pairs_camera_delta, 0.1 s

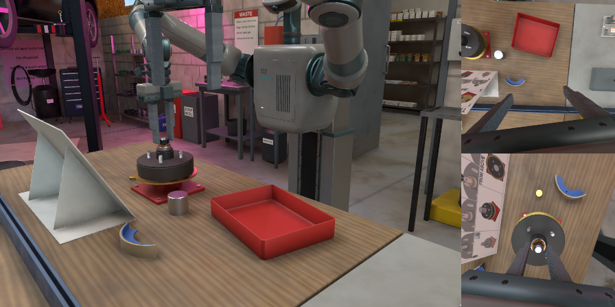R -203 -47 1133, 2 96 28, 72 -21 66, 40. L -82 -128 658, 2 96 28, 77 16 -61, 128. Camera 437, -2 -96 -28

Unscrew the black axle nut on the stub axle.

R: position x=+0 y=+0 z=+0 rotation rx=-0.1 ry=-0.2 rz=+0.1 | L: position x=+0 y=+0 z=+0
